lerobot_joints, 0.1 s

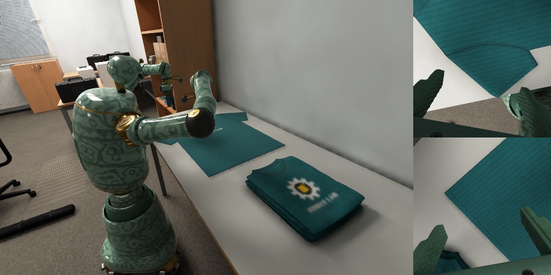R joints 126 57 -87 122 -114 127 -131, 428 -242 220, 0 0 -100, 45 89 0, 91. L joints 134 53 -94 125 154 -117 85, 411 207 222, 0 -1 -100, -45 -89 1, 91. Torso joints 196. Base. Camera 59 -1014 623, 38 79 -48, 88 -47 -9
{"right_j1.pos": 125.8, "right_j2.pos": 57.5, "right_j3.pos": -86.9, "right_j4.pos": 122.0, "right_j5.pos": -114.1, "right_j6.pos": 126.5, "right_j7.pos": -131.2, "right_grip.pos": 83, "left_j1.pos": 133.6, "left_j2.pos": 52.9, "left_j3.pos": -94.2, "left_j4.pos": 125.0, "left_j5.pos": 153.9, "left_j6.pos": -116.6, "left_j7.pos": 84.9, "left_grip.pos": 83, "t1.pos": 196.3, "forward.pos": 0.0, "left.pos": 0.0, "turn_left.pos": 0.0}

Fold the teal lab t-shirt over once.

{"right_j1.pos": 123.3, "right_j2.pos": 59.8, "right_j3.pos": -88.1, "right_j4.pos": 120.5, "right_j5.pos": -116.7, "right_j6.pos": 125.1, "right_j7.pos": -126.3, "right_grip.pos": 79, "left_j1.pos": 128.4, "left_j2.pos": 56.6, "left_j3.pos": -92.7, "left_j4.pos": 123.1, "left_j5.pos": 150.5, "left_j6.pos": -119.8, "left_j7.pos": 72.7, "left_grip.pos": 79, "t1.pos": 196.3, "forward.pos": 0.0, "left.pos": 0.1, "turn_left.pos": 0.0}
